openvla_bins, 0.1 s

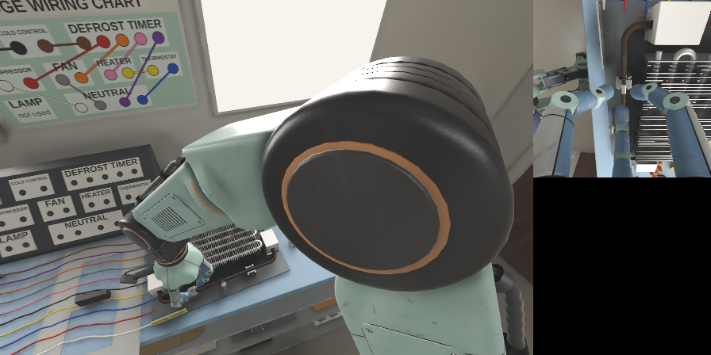R -177 250 549, 0 72 69, 13 -69 72, 24, tips 0 -20 146, 17 10 147, -17 10 147. Base. Camera 633, 0 -72 -69

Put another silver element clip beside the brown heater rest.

128 128 128 128 128 128 43 128 128 128 128 128 128 128 128 128 128 128 128
